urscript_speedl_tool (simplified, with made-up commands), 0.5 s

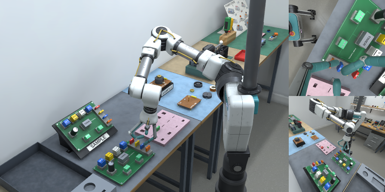R -16 1016 1251, -13 99 9, -80 -15 58, 8, tips 0 1 200, 14 8 146, -13 8 146. Base. Camera 1118, -1 52 86, 100 2 0

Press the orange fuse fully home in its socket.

speedl(in_tool([-0.044, 0.005, 0.045, 0.64, 0.00, -0.01]), a=5)
rq_move(242)
set_thumb([0.000, 0.000, 0.000])
set_index([0.000, 0.000, 0.000])
set_middle([0.000, 0.000, 0.000])
set_base([0.000, 0.000, 0.000])
